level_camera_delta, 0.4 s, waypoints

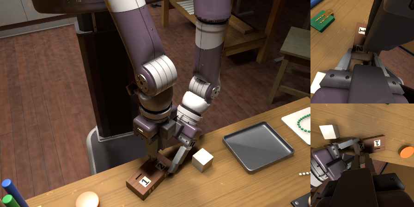R 0 541 413, 0 100 0, -67 0 -75, 19. L 19 611 423, -48 71 -52, -74 -1 67, 60. Camera 637, 0 69 72, 100 0 0

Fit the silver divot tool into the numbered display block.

R500508501500500500481 L500500500500500500490
